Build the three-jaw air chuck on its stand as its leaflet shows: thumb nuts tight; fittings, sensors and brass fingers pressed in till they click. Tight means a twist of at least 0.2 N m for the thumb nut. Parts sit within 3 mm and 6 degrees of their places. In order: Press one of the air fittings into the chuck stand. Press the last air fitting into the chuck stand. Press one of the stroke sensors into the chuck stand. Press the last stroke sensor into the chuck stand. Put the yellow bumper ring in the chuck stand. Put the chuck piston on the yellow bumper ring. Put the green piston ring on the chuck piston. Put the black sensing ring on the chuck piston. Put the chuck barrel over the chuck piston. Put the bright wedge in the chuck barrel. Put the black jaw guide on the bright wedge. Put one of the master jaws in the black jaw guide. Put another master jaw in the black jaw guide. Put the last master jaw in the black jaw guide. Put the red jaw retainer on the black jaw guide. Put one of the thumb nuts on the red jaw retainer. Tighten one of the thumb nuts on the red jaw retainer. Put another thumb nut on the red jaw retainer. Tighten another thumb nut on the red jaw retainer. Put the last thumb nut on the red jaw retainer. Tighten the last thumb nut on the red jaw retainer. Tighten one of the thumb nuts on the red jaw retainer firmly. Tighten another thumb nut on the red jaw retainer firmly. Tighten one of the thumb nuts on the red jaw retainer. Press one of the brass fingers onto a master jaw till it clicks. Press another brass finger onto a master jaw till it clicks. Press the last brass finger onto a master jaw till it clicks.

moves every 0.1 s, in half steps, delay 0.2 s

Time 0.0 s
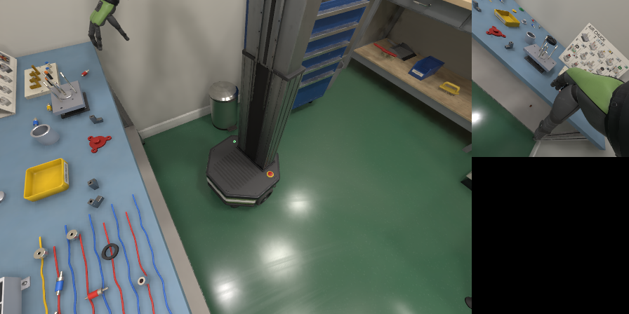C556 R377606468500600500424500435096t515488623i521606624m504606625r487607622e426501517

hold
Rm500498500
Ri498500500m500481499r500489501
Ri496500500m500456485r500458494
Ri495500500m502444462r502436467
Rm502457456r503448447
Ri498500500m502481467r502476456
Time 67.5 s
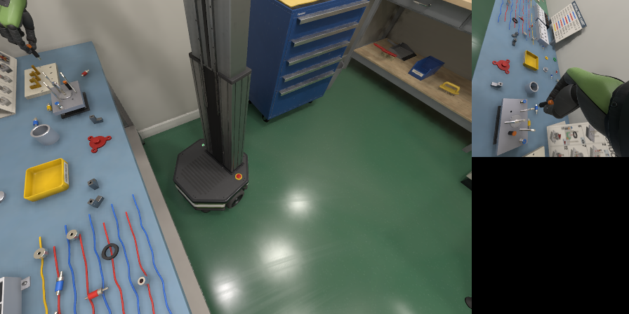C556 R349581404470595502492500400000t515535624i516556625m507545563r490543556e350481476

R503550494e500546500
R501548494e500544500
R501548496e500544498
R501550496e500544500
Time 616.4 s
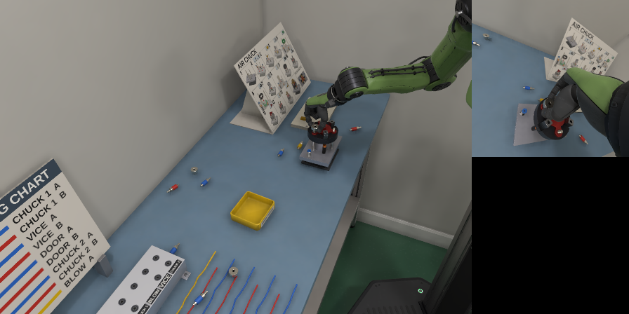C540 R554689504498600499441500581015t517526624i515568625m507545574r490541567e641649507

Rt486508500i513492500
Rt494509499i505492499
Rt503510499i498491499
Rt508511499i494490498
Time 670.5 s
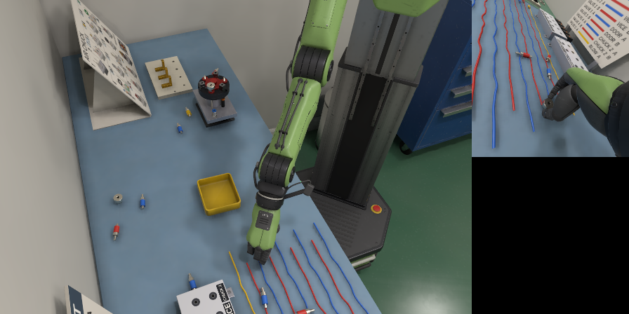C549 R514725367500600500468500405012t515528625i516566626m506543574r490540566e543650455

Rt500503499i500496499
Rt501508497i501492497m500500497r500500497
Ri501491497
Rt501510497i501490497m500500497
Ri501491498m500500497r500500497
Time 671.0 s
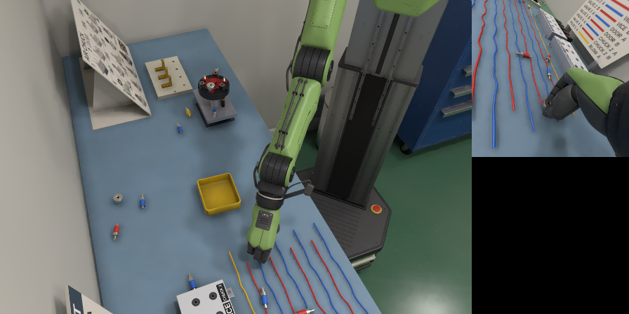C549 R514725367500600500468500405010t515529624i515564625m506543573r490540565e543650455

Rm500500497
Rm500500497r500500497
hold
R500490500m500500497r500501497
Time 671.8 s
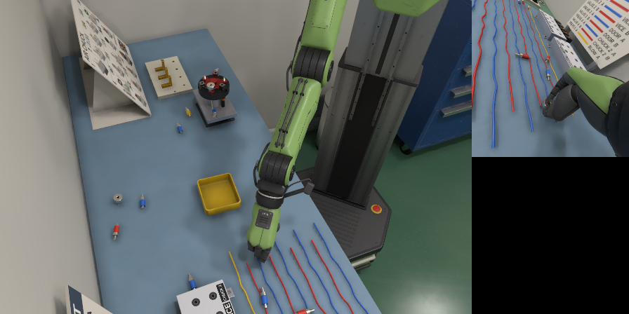C549 R514722367500600500468500405010t515530624i515564625m506544566r490541558e544651456

R436460560506528492500
R436464568506532492500m500501499r500501499
R438464572508532494500
R442462574508534494500
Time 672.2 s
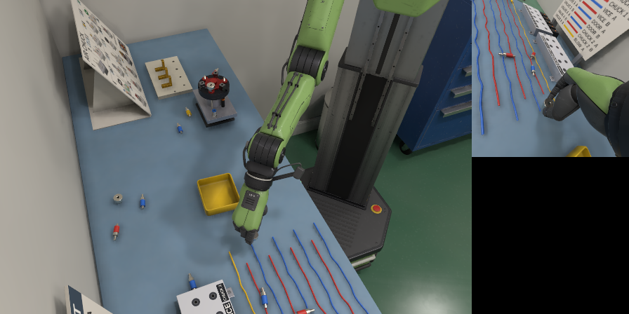C549 R503712378505600503452505412009t515530624i515564625m506544563r490542556e540657466

R446460574506534496500
R450458578506534496500
R454454580506534498500
R462452580504534498500
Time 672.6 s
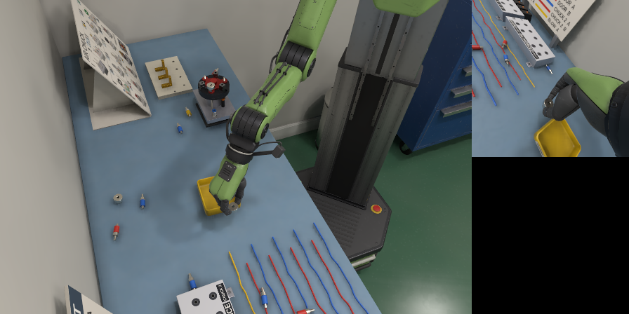C549 R493705391509599505435510425010t515530624i515564625m506545563r490543556e535659474

R468450582504534500500
R474448582504534500500
R480446582504534502500
R486448576502532502500
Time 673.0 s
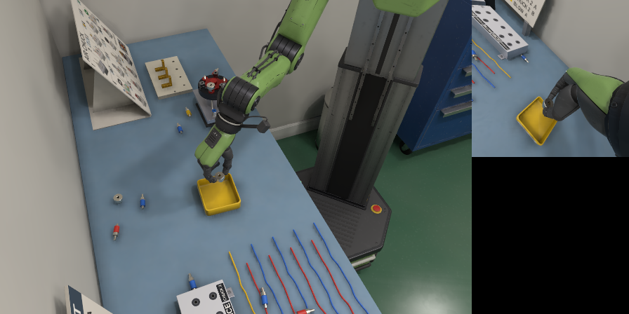C549 R484694410512599505416513447010t515530624i515564625m506545563r490543556e527661488

R492450570502530504500
R498456562502526504500
R500462554502522504500
R502474536502516502500
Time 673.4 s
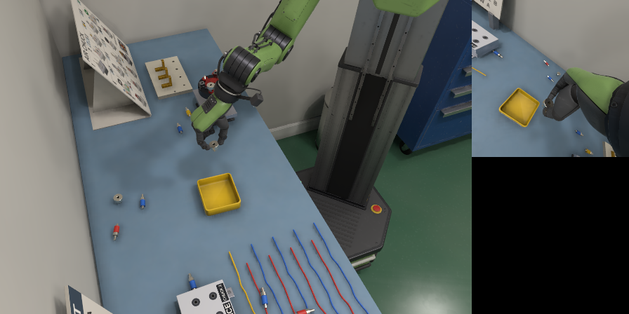C549 R482683426510599503406511468010t515530624i515564625m506545563r490543556e522660498

R502488516
hold
hold
hold
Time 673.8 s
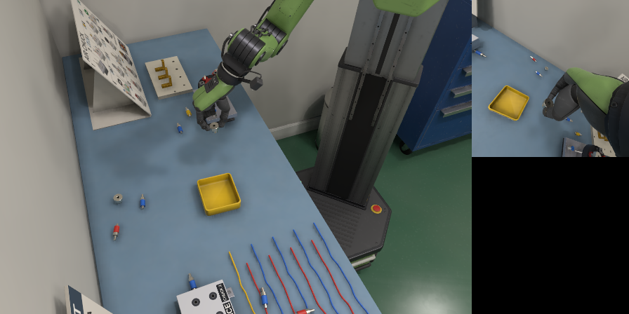C549 R482678432509600503403510476010t515530624i515564625m506545563r490543556e520659501

R500500500
B500500496
B500500485
B500500468
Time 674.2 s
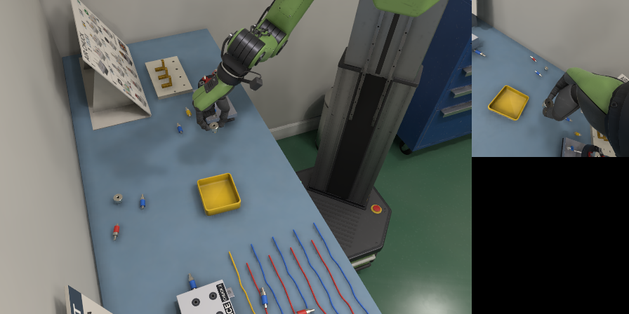C549 R482678432509599503403510476010t515530624i515564625m506545563r490543556e520659501

R498500502 B500500451
R498500504 B500500439
R500500504 B500500432
B500500430
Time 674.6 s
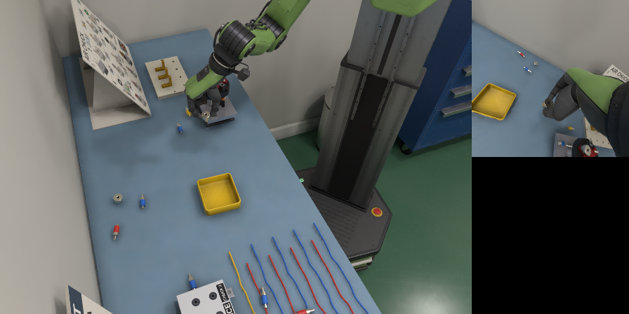C549 R473679449510600502401510489010t515530624i515564625m506545563r490543556e520659513

R502498500 B500500433
B500500439
B500500451
R500500500500500500500 B500500466
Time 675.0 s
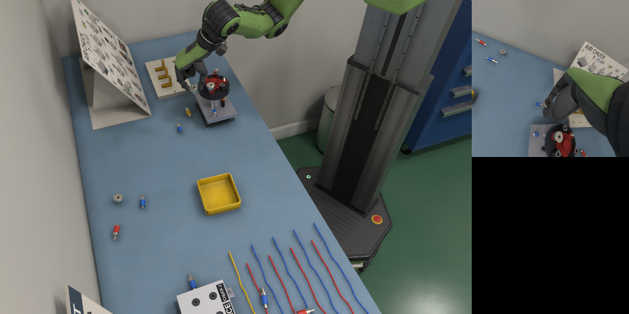C549 R465678477510600500401510509010t515530624i515564625m506545563r490543556e524659530

R500500498 B500500483
hold
R500498496
hold
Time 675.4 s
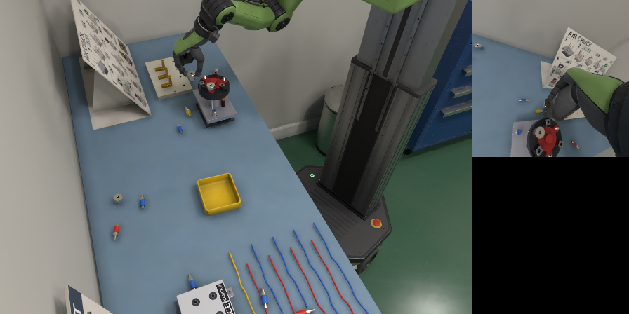C549 R464679486510600499402510515010t515530624i515564625m506545563r490543556e526659535

hold
hold
R506510520500506502500
R514522540500512506500
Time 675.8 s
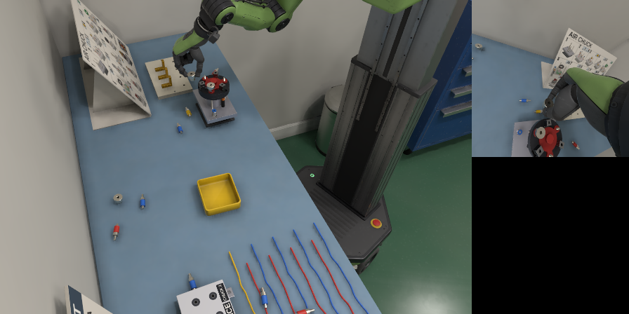C549 R464678486510599499402510515010t515530624i515564625m506545563r490543556e526659535

R522530558500514508500
R526530566500516508500
R526528562498516508500
R524522552498512508500
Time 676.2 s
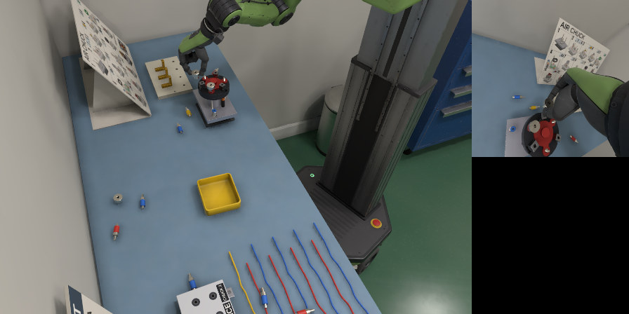C549 R468684496505600499403505525010t515530624i515564625m506545563r490543556e531659548

R522516540500508506500
R518512530500506504500
R510506516
R504502506500502500500
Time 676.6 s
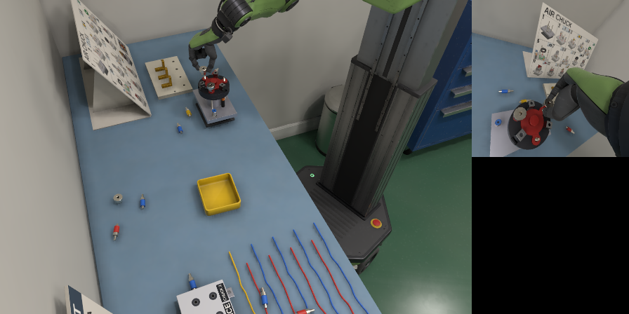C549 R472688505500600497405501531010t515530624i515564625m506545563r490543556e535656559

hold
hold
hold
R500502498500498500500
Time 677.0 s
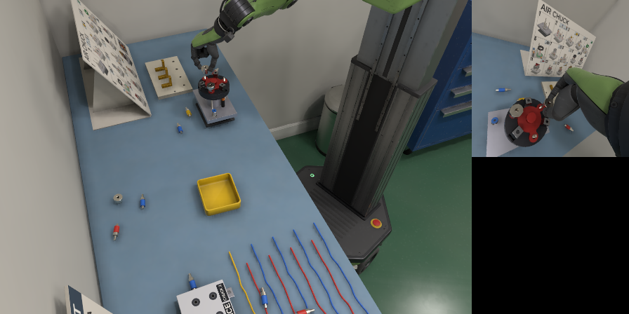C549 R472688507500600497405501532010t515530624i515564625m506545563r490543556e536655562

R498506498500492502500
R498510498500488502500
R498510498502488502500
R500512498500492500500t500509498i502490497
R500512498500494500500
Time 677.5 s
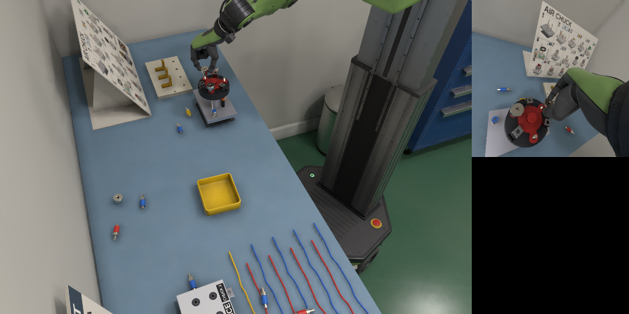C549 R472689506499600498404500528010t515530624i515564625m506545563r490543556e536655562

R500512498500494500500
R500510500
R502506500500498500500
hold
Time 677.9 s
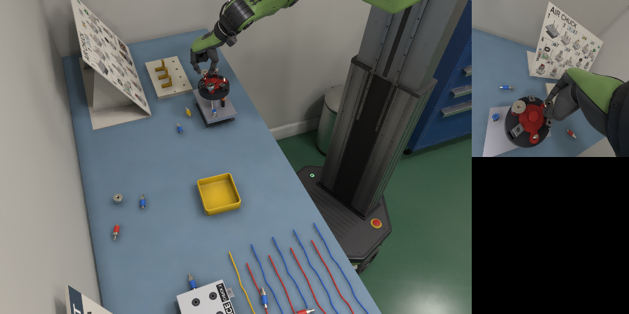C549 R472692506499600498403500522010t514529624i516564625m506545563r490543556e537655563

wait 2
Rt501504499i501496499m500500501r500500501
Rt500496500i500504500m500500502r500499502
Rt498495500i502504500m500500503r500499503
Rt493497500i507502500m500500503
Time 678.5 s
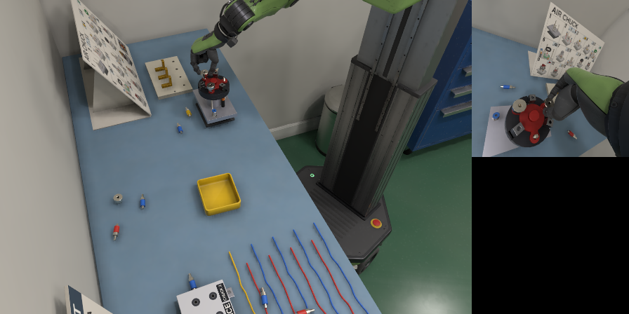C549 R472692506499600498402499521010t515530624i516565625m506545563r490543556e538655563

Rt488502500i512498500r500500502
Rt486507500i513494500m500500502
Rt490509500i509492500r500500502
Rt498509500i502492499m500500502
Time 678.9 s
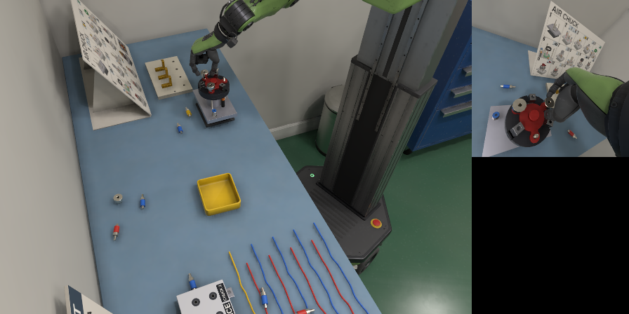C549 R472693506499600498402500521013t506527624i525567625m506545566r490542559e538655563

Rt505510499i496490498
Rt509510499i494490497
Rt509505500i495493498
Ri495493498r500500501
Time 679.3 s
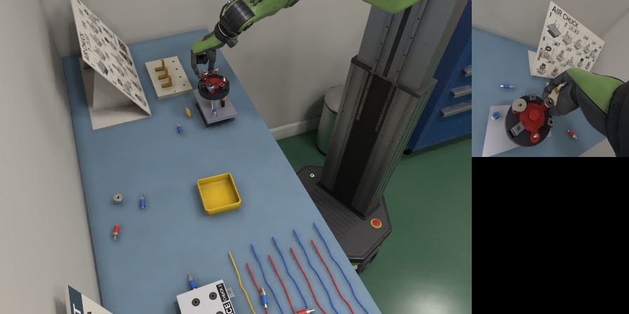C549 R472693506499600498402500521000t501537624i530559625m506545568r490542561e538655563

Rt509504499i494494498m500500501
Rt510505498i494494497
R500500500t511505498i493494497
Rt512506498i493493497
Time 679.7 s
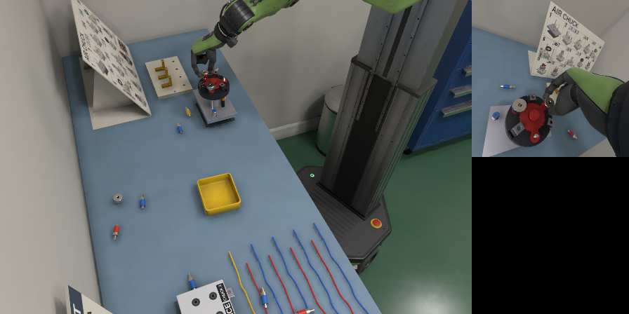C549 R472693506499600498402500521003t504534624i526561626m506545569r490542562e538655563

Rt511507498i493492497
Rt510509497i494491497
Rt508510497
Rt503499500i498501500
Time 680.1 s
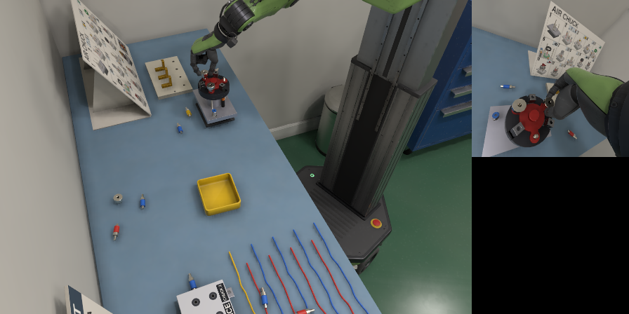C549 R472693506499600498402500521009t512531625i518564625m506545569r490542562e538655563

Rt501496500i499504500
Rt500496500i500505500
Rt496497500i505503500
Rt489501500i511499500
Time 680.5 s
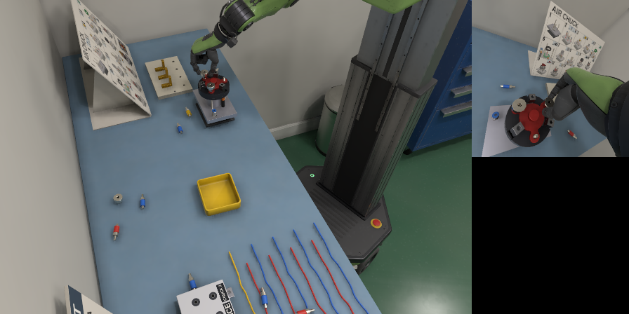C549 R472693506499600498402500521014t515527625i515568625m506545569r490542562e538655563

Rt484505500i514494500
Rt486508500i513492500
Rt494509499i506492499
Rt503510499i499491499
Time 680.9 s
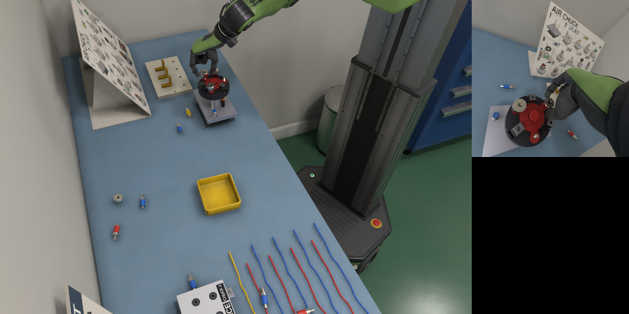C549 R472693506499600498402500522010t500530625i529564626m506545569r490542562e538655563

Rt508511499i493490498
Rt509506500
hold
Rt509504499i495494497
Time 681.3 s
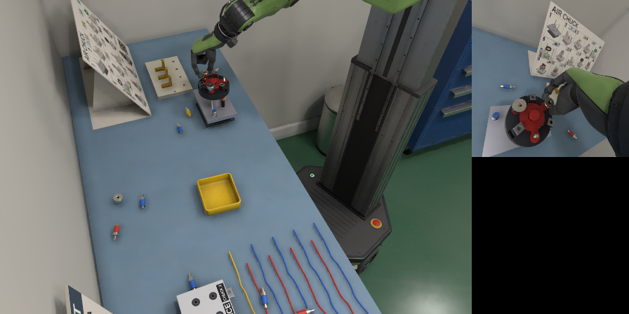C549 R472693506499600498402500521000t501537624i529559626m506545569r490542562e538655563

Rt510505499i495494497
Rt511505498i494494497
Rt511506498i494493497
Rt511507497i493493497
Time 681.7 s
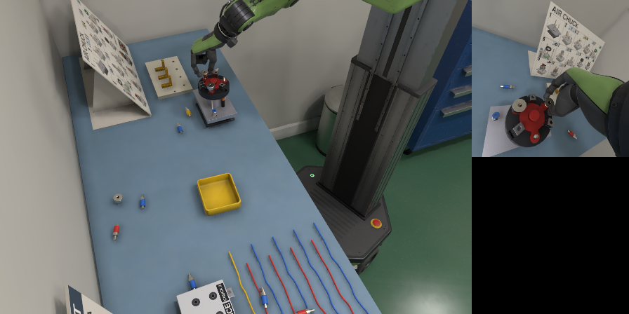C549 R472693506499600498402500521004t505534625i526561626m506545569r490542562e538655563

Rt510508497i494492497
Rt509509497i496491497
Rt504500500i497500500
Rt502497500i498503500
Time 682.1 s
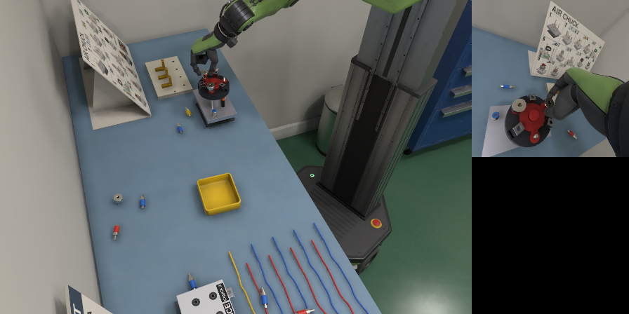C549 R472693506499600498402500521009t513530624i517564625m506545569r490542562e538655563

Rt501496500i498505500
Rt499497500i502503500
Rt492499500i508501500
Rt486504500i514496500
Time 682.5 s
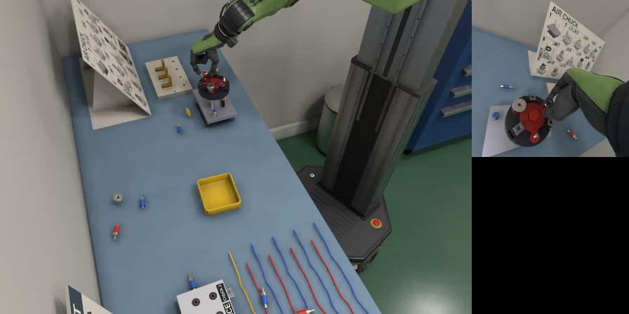C549 R472693506499600498402500521014t515527625i515568625m506545569r490542562e538655563

Rt484508500i514493500
Rt491509499i509492499
Rt499509499i501491499
Rt507510499i495490498
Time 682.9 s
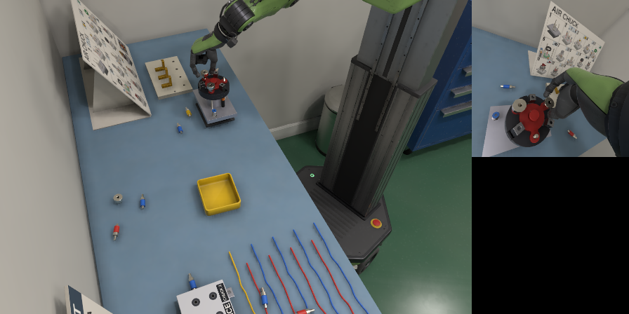C549 R472693506499600498402500522009t500530625i530564626m506545569r490542562e538655563

Rt509509499i494490498
Rt509505500i495493498
Ri495494498
Rt509504499i494494497
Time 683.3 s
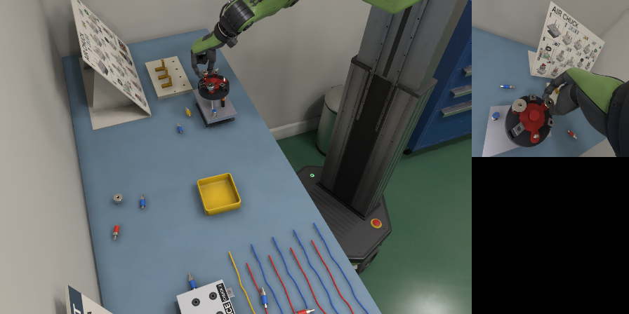C549 R472693506499600498402500521000t502537624i529558626m506545569r490542562e538655563

Rt510505499i494494497
Rt511505498i493494497
Rt511506498i493493497
Rt511508497i493492497
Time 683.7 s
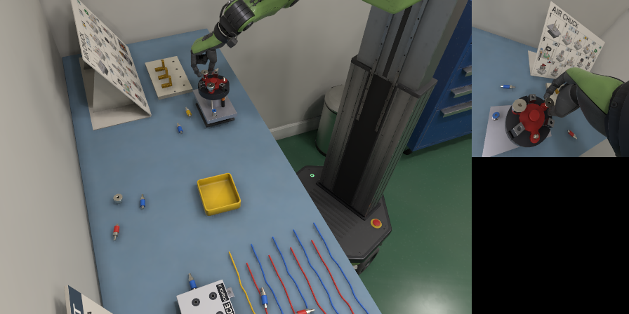C549 R472693506499600498402500521005t506533625i524562626m506545569r490542562e538655563

Rt510509497
hold
Rt503499500i498502500
Rt502496500i499505500
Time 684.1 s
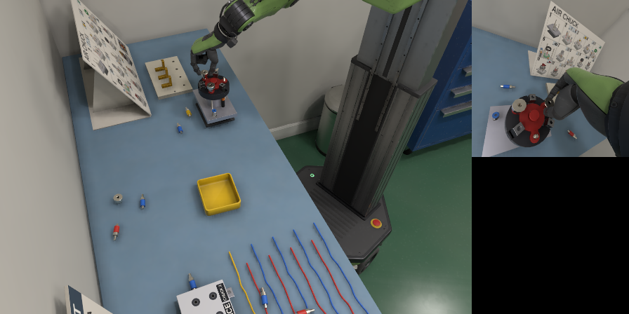C549 R472693506499600498402500521009t514530625i516564625m506545569r490542562e538655563

Rt500496500i500505500
Rt494497500i505502500
Rt487502500i511498500
Rt484506500i515494500
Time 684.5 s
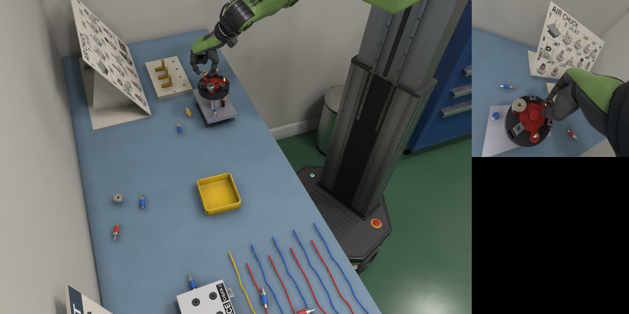C549 R472693506499600498402500521015t516526625i515569625m506545569r490542562e538655563

Rt488509499i512492499
Rt494510499i505492499
Rt500511498i497490498
Rt508510499i494489498
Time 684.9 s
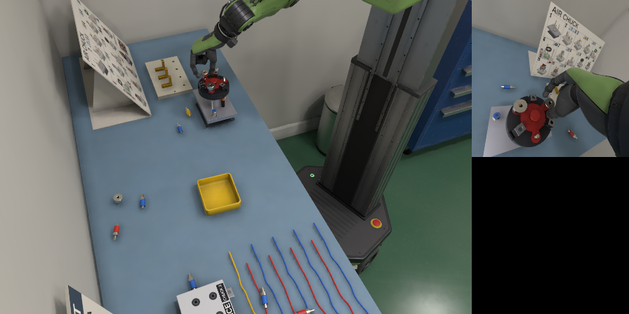C549 R472693506499600498402500522007t501531625i531562625m506545569r490542562e538655563

Rt509506500i495493499
Ri495494498
Rt508504499i494494497
Rt510505498i494494497
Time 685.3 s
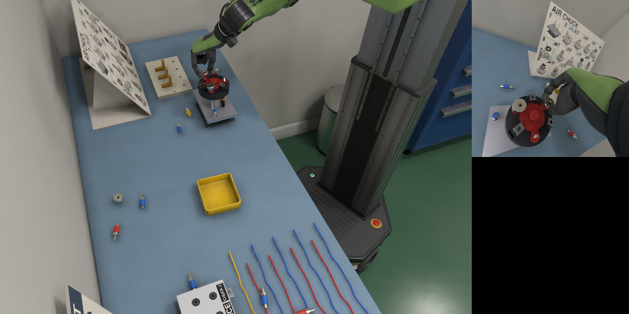C549 R472693506499600498402500521000t502536625i529558626m506545569r490542562e538655563

R500502500t510505498i493494497
Rt511506497i493494497
Rt511508497i494493497
Rt510509497i495492497
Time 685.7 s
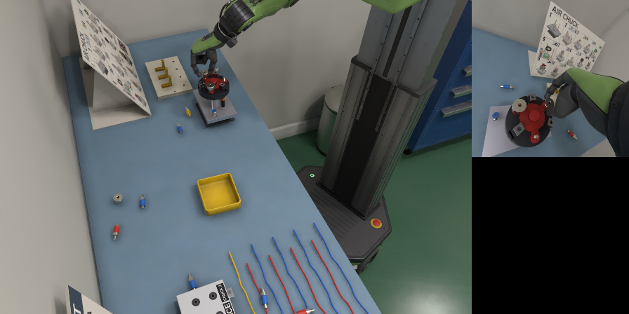C549 R472693506499600498402500521006t506532624i523562625m506545569r490542562e538655563

Rt509510497
Rt504499500i497501500
Rt502497500i498504500
Rt501496500i499505500
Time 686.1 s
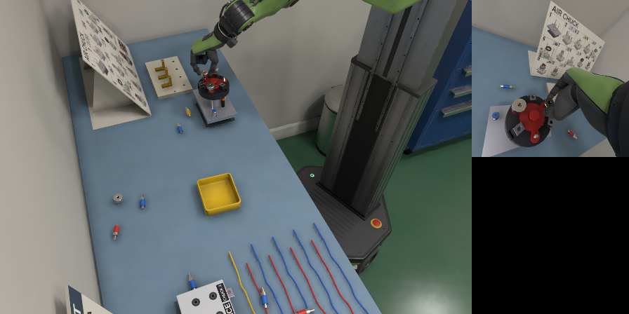C549 R472693506499600498402500521010t515529624i516565625m506545569r490542562e538655563

Rt497497500i503503500
Rt490500500i509500500
Rt485505500i514495500
Rt485508500i513492500
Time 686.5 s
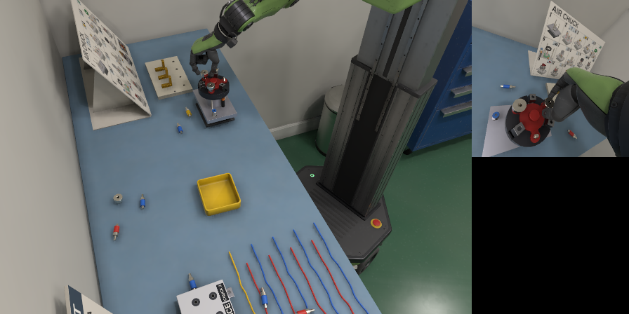C549 R472693506499600498402500521016t512526624i519569625m506545569r490542562e538655563

Rt492509500i507492500
Rt497511498i500491499
Rt504512498i495490498
Rt508510498i494490497
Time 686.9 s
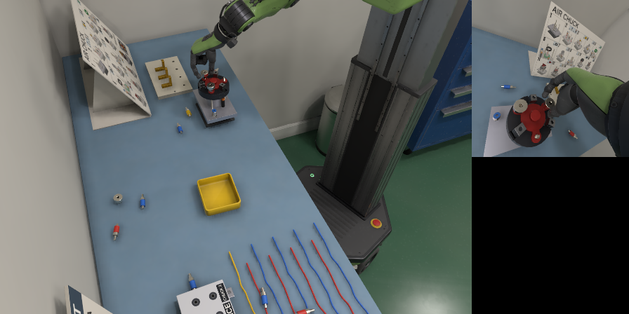C549 R472693505499600498402500522005t500533625i531561625m506545569r490542562e538655563

R500500500t508505499i495494498
Rt509504500i495494498
Rt509504499i494495497
Rt510505498i494495497
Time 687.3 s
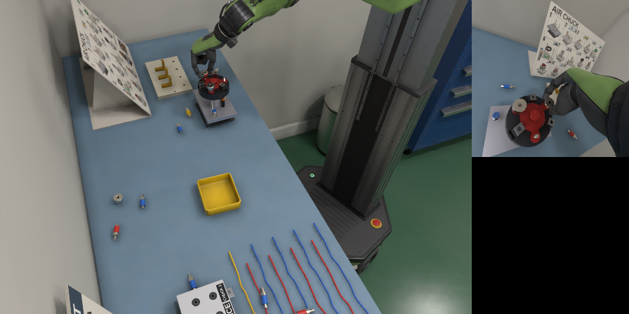C549 R472693506499600498402500521001t502536624i528559625m506545569r490542562e538655563

Rt510506498i493494497
Rt511507497i494493497
Rt510509497i494492497
Rt509510497
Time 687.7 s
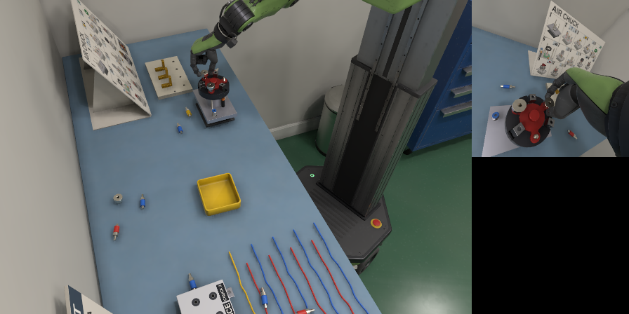C549 R472693506499600498402500521008t509531625i521563625m506545569r490542562e538655563

Rt507510497i497491498
Rt503498500i498503500
Rt501496500i498505500
Rt499496500i501505500
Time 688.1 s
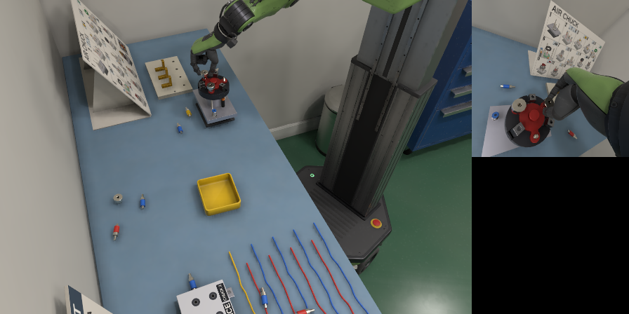C549 R472693506499600498402500521010t515530625i516564625m506545569r490542562e538655563

Rt493498500i507502500
Rt487503500i513497500
Rt484507500i515493500
Rt489509500i510492500
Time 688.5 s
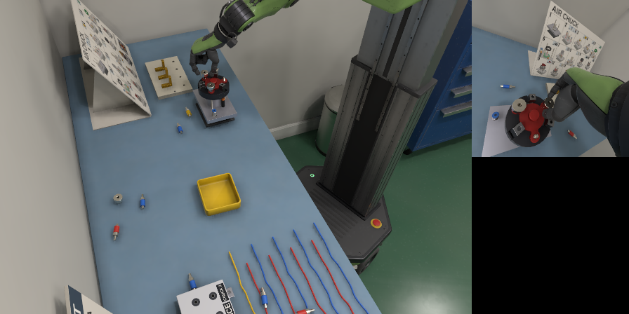C549 R472693506499600498402500521015t509526625i522568625m506545569r490542562e538655563

Rt494510499i502492499
Rt500512498i496490498
Rt507511498i494490497
Rt509506499i495493498
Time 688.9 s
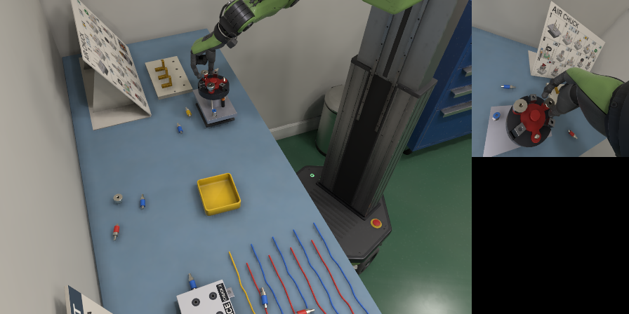C549 R472693506499600498402500522001t501536625i530558625m506545569r490542562e538655563

Ri495494498
Rt509505499i495494498
Rt509505498i494494497
Rt510506498i493494497
